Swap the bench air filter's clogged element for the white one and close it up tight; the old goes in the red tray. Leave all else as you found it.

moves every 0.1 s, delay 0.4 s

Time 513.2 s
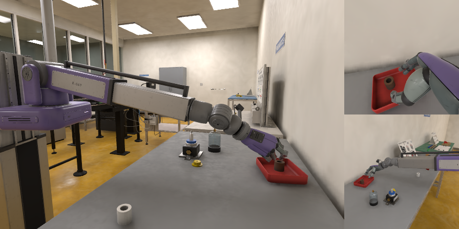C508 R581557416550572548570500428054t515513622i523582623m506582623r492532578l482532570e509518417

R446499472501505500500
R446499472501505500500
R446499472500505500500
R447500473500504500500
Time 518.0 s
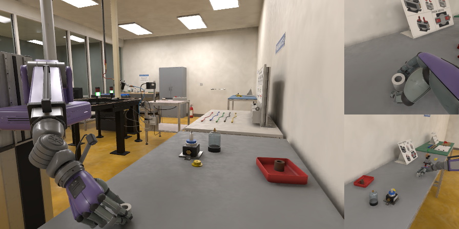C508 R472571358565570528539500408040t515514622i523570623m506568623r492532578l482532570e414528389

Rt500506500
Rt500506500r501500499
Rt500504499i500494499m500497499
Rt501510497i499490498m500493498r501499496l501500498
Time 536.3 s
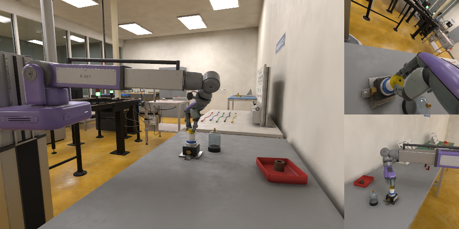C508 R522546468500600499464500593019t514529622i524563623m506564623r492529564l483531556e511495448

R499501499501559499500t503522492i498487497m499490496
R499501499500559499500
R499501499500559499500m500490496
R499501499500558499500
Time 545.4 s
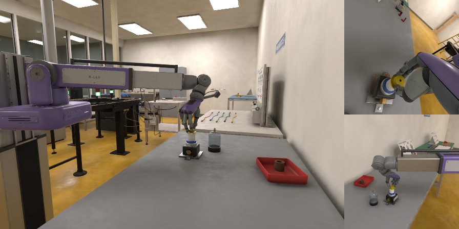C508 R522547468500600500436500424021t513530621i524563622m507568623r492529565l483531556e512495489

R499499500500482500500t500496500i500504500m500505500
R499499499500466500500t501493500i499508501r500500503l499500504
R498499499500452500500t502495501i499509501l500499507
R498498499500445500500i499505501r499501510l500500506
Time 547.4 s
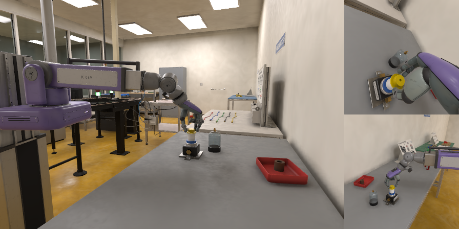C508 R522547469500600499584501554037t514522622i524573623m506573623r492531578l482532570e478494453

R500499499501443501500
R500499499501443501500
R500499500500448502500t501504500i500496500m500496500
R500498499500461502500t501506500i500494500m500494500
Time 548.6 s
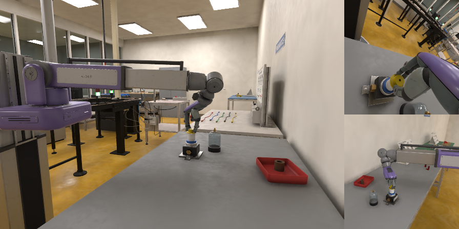C508 R522546468500600500439500579024t515528623i524566623m506567624r492531578l482532570e517495452

R499499500500555499500t506542475i496477492r500499496l502500496
R499499500500559499500t505540477i496478493m499476489r500499496l501499496
R498499499500560499500t506537480i496482494m497478490r500499496l501499496
R499499499500561499500t507530486i498485496m498482493r500499496l500499496
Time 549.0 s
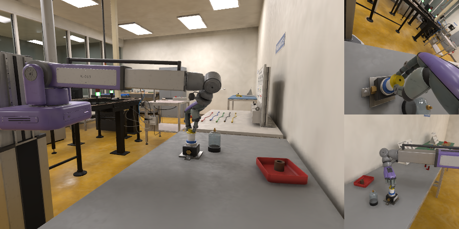C508 R522547468500600500462500592021t516530622i524564623m505567623r492530575l483531566e509495447

R500499500500561499500t504523491i498489497m504488495r500499496
R498499500500561500500t504517494i497491498m501490496r500499496
R498499500500559500500t504513496i498493498m501492497r500499496l500501499
R499500500499558499500t504510497i499495499m500493498r500500496
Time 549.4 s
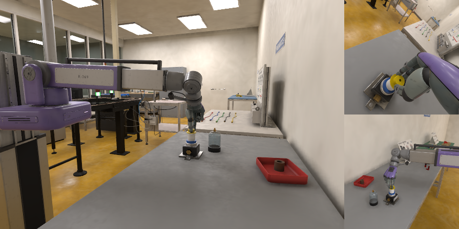C508 R522547468500600500540500592020t514530622i525564623m503566623r492529571l484530561e487495447

R499500500499557499500t504511497i499493499l500501499
R499499501499557500500t505520493i498489498m500489496l500501501
R499499501499558500500t505530487i497483495m500483493r500501498
R500500500498559500500t506533485i497481494m500481492l501500501
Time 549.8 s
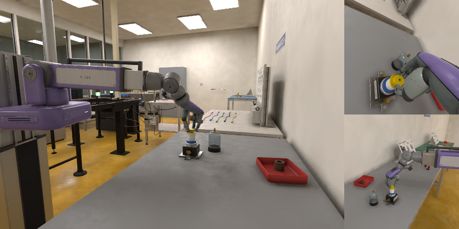C508 R522547468499600501595501532022t514529622i524565623m506567623r492528567l483530558e471495460

R500500500498560500500t506530486i497483495m499482492r500501498l501500500
R500499500499560500500t507529487i497484495
R500499500499561501500i497485496m499483493
R500499499499560501500t507527488i497485496r499500498
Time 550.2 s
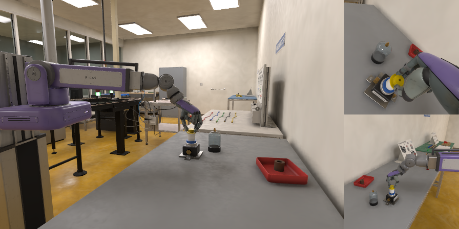C508 R522547468500600502589501455021t513530622i524564623m506567624r492529565l483531558e472494478

R500499499499561502500t507526489m501484494
R500499499499560502500t506525490i497486496m501485494
R500499499500558502500t506524490m500486494
R500499499500545501500t506523491i498487496
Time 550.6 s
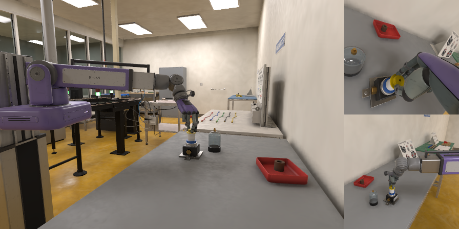C508 R522547469501600501528501404021t514530622i524564623m505567623r492529565l483531557e488495490

R500499499500529501500t506521492i498488497m500487495
R500499499500514501500m500487495
Rt506523491i498486496m500486494
Rt506524490i497485496m500485494
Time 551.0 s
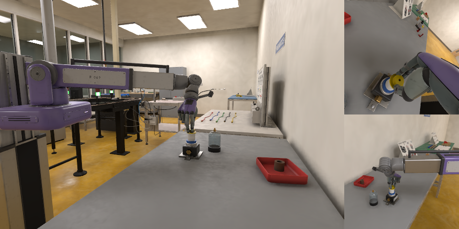C508 R522547469501600500451501413021t514530622i524565623m506567624r492529564l483531557e508495490

hold
hold
Rt503512496i499493498m500493497r500500499
Rt499500500i501500500m499500500r500500499l501500500
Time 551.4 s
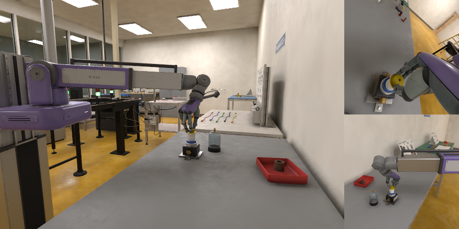C508 R522547469501600500436500424021t515530622i524565623m505567624r492529564l483531557e512495489

Rt500499500m500501500r499500500l499500500
Ri501500500r499500500l500500501
R499499499500496501500t501500500i500501500m500502500r499500500l500500501
R499499499500490500500t501499500m500502500r501500500l501500500
R499499499500476500500t501495500i500505500m500505500r500500501l501500501
R499499499500460500500t501492500i500506500m501505500r500501507l500500502
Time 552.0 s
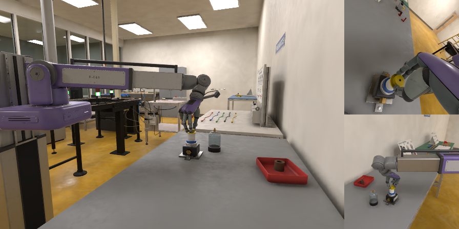C508 R522547469500600500436500423024t514528622i524566623m505568624r492529565l482531557e512495489

R498499499500449500500t501495500r499501506l500500509
R498499499500444500500t500498500i499503500m501501499l500500506
R498499500500443499500r500502507l500501507
R498499500500443499500r500501503l500501503
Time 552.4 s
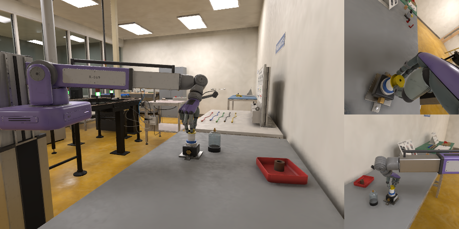C508 R522547468500600500461500408032t515524622i524570623m505572624r492529567l483531558e505495491

R498499499500443499500r500501503
R499499499500444499500r500501503l500501505
R499499499500444499500
R499499499501444499500
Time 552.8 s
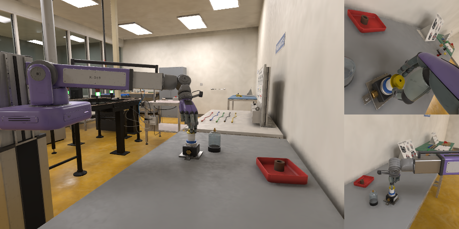C508 R522547469499600500536501407036t515522622i524573623m506573623r492531575l482531565e484495489

R498499498501443499500
R499498498501443499500
R499498498501444499500
R500498498502444499500
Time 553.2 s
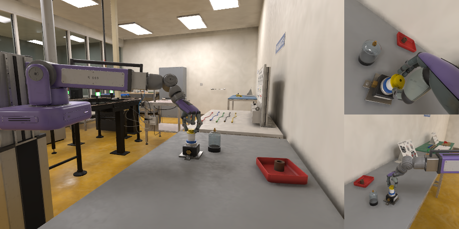C508 R522547469498600500591501459036t515522622i523573623m506573623r492532578l482532570e471495476

R500499499502444499500
R500499499502443499500
R500499499502443500500
R500499499501443501500
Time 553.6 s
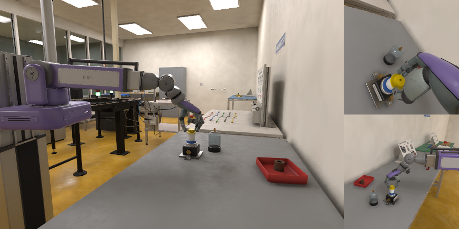C508 R522547469499600499594502534036t515522622i523573623m506573623r492532578l482532570e472494459

R500499499501443501500
R500499499501443501500
R500499499501443501500
R500499500501443501500i500498500
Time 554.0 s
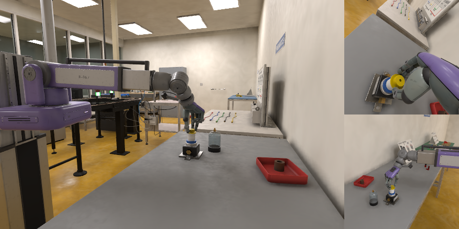C508 R522547468500600499544501590036t515522622i523573623m506573623r492532578l482532570e488495447

R500498500501451502500t500504500i500495500m500497500
R500498500500464502500t500508500i500493500m500493500
R499499499500479501500t500505500i500493500
R499499499t500505500i500494500
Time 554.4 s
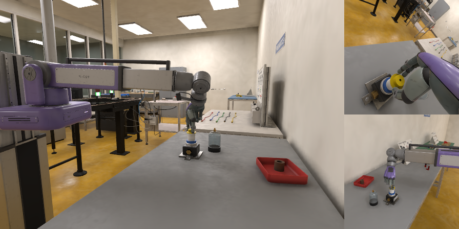C508 R522547468501600500469501595036t515522622i523573623m506573623r492532578l482532570e509495447

Rt500504500m500501500
Rt501508498i500494499m500496499r500499499
R499499499500508500500t501509497i499494499m500495498r500499497l500500499
R499499500500518500500t501511496i499492498m500493498r500499496l501500497
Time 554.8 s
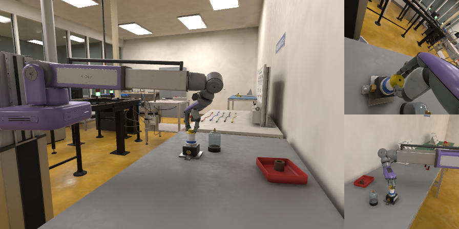C508 R522547468500600500438500579024t515527622i524566623m506567623r492532578l482532570e517495452

R499499500500533500500t501512496i499491498r500499496l501499497
R499499500500548500500t502513496i499491498r500499496l501499496
R499499499500557500500t502515496i498491498m499495499r500499496
R499499499500560499500t503516495i498490498m499494498r500499496
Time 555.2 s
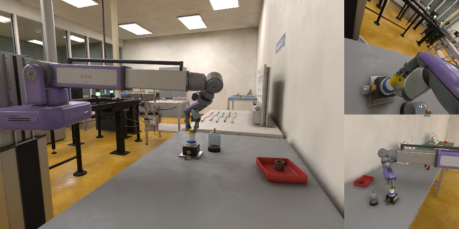C508 R522547468500600500447500585021t514529622i524565623m507566622r492531577l482532569e515495450

R499499499500561499500t503517495r500499496l501500499
R499499500500560499500t503517494i498488498m500493498r500500497
R499499500500560499500t503519493
R499500500500560499500t504520492i498488497m500492497r500500497l501500499
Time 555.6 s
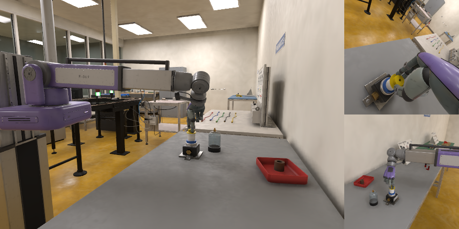C508 R522547468499600499516501599020t514529622i524564623m506565622r492530573l483531565e497495445

R499500499499560499500t504522492r500500497
R499500500499559499500t505523491i497487497m500491497r500500496l501500498
R499499500499557499500t504523491r500499496l501500498
R499499500499557499500t504524490i497485496m499490496r500499496l501500497
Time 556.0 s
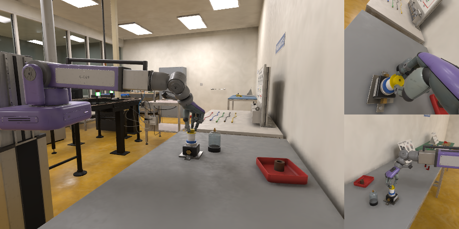C508 R522547468499600501584501555019t514529622i524563623m506564622r492530571l483531563e477495454

R499500500498558500500r499499496
R499500500498559500500t505523491i498486496m499491496l500500498
R500499500498560500500t504522492m500492497r499500497
R500499499499560500500t504521492l500500499
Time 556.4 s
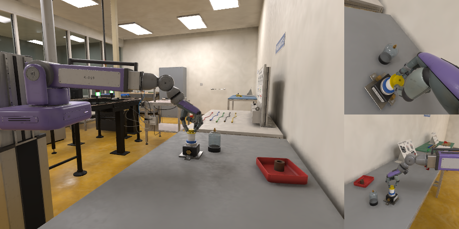C508 R522547468499600501598501478019t514530622i524564623m506564622r492529567l483531560e469495470

R500499499499561500500t505524490i497485496m500490496r500501497
R500499499499561501500
R500499500499561502500
R500499499499560502500
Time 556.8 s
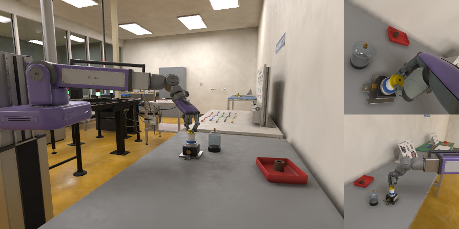C508 R522547468500600501551501414019t514530622i525563623m506564622r492528565l482530558e479495486

R500499499500554501500
R500499499500540501500
R499499499500524502500t505523491m500491497
R499499499500511502500
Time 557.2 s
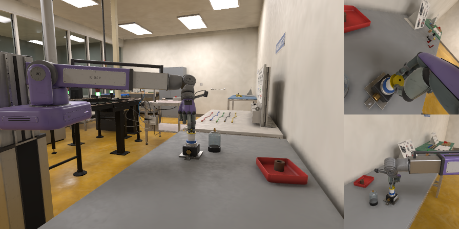C508 R522547469501600500471501404019t515530622i525564623m506564622r492529563l482530557e501495492

hold
Rt504522491
R499499499500500500500t504521492i497486496m500492497
Rt504520492
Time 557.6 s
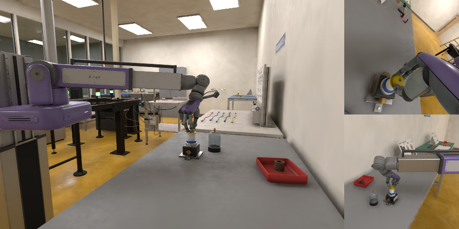C508 R522547469500600500436500423019t515530622i525564623m506564622r492529563l482530557e512495489

Rt503516494i497489497m500494497
Rt501506498i499496499m500498499r500500499
Rt501500500i501500500m500501500r501500500
Rt500499500i501501500r499500500
Rm500501500r499500500
R500499499500495500500t500499500i500501500m500501500r499500500
R500499499500488500500t500498500i500503500m500503500
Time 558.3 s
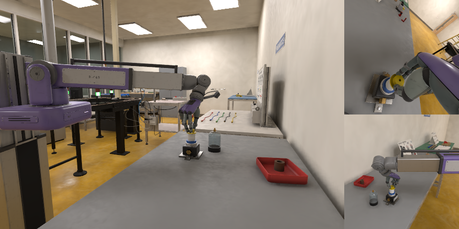C508 R522547469500600500436500423022t515528622i525565623m506565622r493529564l482530557e512495489

R499499499500472500500t501494500i499507500m500507500r500500503l500500502
R499499499500456500500i499507500m500509500l501499505
R498499499500446500500t500496500m500506500r500501509l500501508
R498499499500443499500m500501500l500501506
R498499499500443499500l500501504
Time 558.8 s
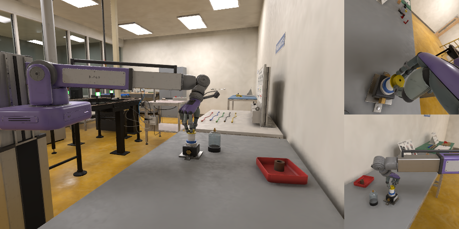C508 R522547469500600500445500417026t515527622i525567623m506568623r492529564l482530557e508495491

R498499499500443499500r499501503l500502504
R499499499500443499500r499501505l500501506
R499499499501443499500r500501503l500501502
R498499499501444499500r500501503l500501502
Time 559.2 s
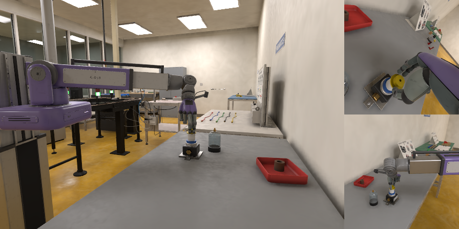C508 R522547468499600500513500401037t515522622i524573623m506574623r492530573l482531564e488495490

R498499499501444499500l500501502
R499498499501444498500
R500498498501444498500
R500498498501443499500
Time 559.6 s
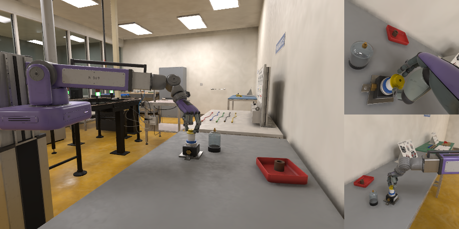C508 R522547469498600500579501439037t515522622i524573623m506573623r491531577l482532568e472495479

R500499498502443499500
R500498499502444500500
R500498499502444500500
R500498499502444500500
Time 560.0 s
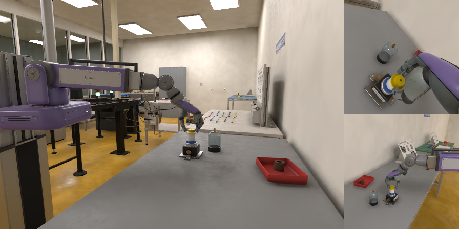C508 R522547469499600499599501511037t515522622i524573623m506573623r491532578l482533570e471495462

R500499499502443500500
R500499499501443501500
R500499499501443501500
R500499499501443501500
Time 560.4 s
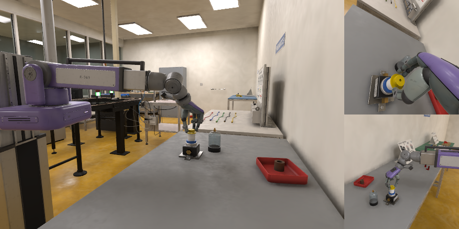C508 R522547469500600499564501577037t515522622i524573623m506573623r491532578l482533570e484495449

R500499500501445501500t500501500i500497500m500499500
R500499500500456502500t500505500i500494500m500496500
R499498500500469502500t500508500i500494500m500492500
R499498499500483501500t500504500i500493500m500496500
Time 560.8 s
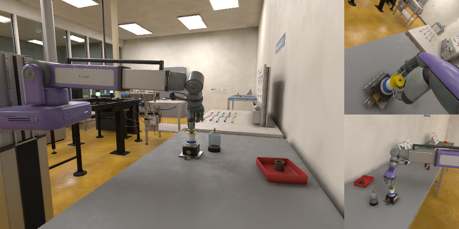C508 R522547468501600499492501600037t515522622i524573623m506573623r491532578l482533570e505495446

Rt500504500i499494500m500496500
Rt500500499i499498500m500501500
R499499500500502500500t501515496i498492498m500493498r500499498l501499499
R499499500500511500500t503526490i498486496m499487495r500499496l501499496
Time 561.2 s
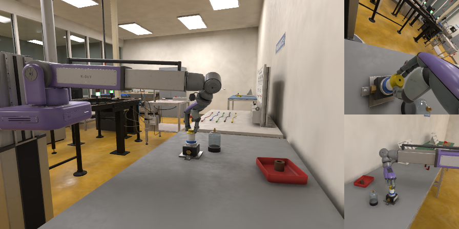C508 R522547468500600500441500581026t515527622i524568623m506568623r491532578l482533570e517495451

R499499499500522500500l502499496
R499499499500538500500t504528487i498484495m499487494r500499496l502499496
R499499499500551500500t504530486i497483495m500487494r500499496l502500496
R499499500500558500500t504533484i497480494m500484493r500499496l501499496
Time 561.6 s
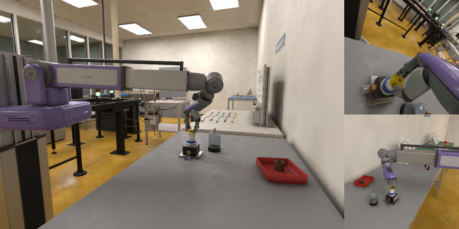C508 R522547468500600500440500580022t515528621i523565623m506565622r491531578l482532570e516495451

R499499500500560499500t505536481i497478493m500482492r500499496l501499496
R499499500500561499500t505539478i497476492m499481491r500499496l500499496
R498499500500561499500t505537480i496479493m499483492r500499496
R498499500500560499500t505533483i495482494m498484493r500499496l500500498
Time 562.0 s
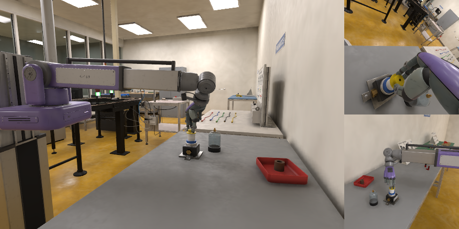C508 R522547468499600499492501600019t515530621i524565623m506564622r492530573l483531564e501495445

R498499500500560499500t506528487i494486495m499487494r500499496l501501498
R499499500499560499500t506522491i496489497m499490496r500500496
R499499500499558499500t504517493i497490497m500493497r500500496l500501498
R499499500499558499500t502514495i498490498m500494498
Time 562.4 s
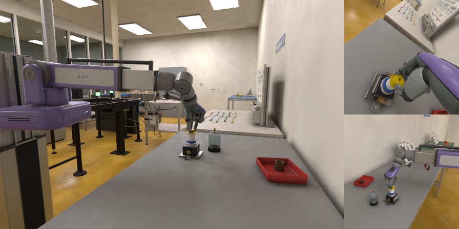C508 R522547468499600500568501574018t513531621i527563623m507564622r492529569l483530559e480495451

R500499500499557499500t501515495r500500497
R500499500498559499500t502521492i497486496m500490496r500501498l501500501
R500499500498560500500t504532484i497480493m500484493
R500499500498561500500t505535482i497479493m500483492
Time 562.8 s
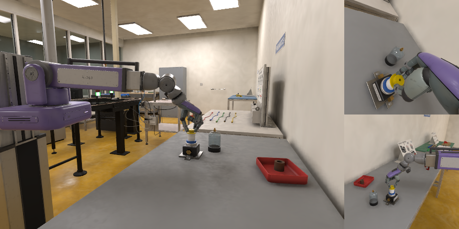C508 R522547468498600501600502502020t516530621i524565623m505565622r492528566l483531557e469495467

R500499499498561500500t505537479i497477492m500482491l500500501
R500499499498560500500t506539478m499481491
R500499499499560501500t506538479
R500499499500560501500t507536481i494481493m499483492
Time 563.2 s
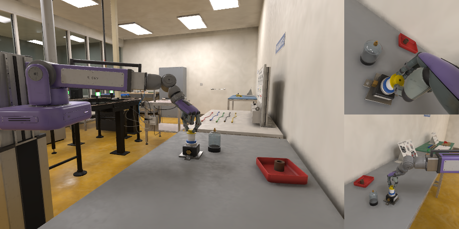C508 R522547469500600502570501429019t515530621i524564623m506564622r492529565l484531556e477495484

R500499498500561501500t507530485i494483494m502487494r500500498
R500499498499551502500t506524490i494486496m502490496l501500500
R500499498499536502500t505519492i496488497m501493497
R500499498500519501500t504516494i496490497m501494497
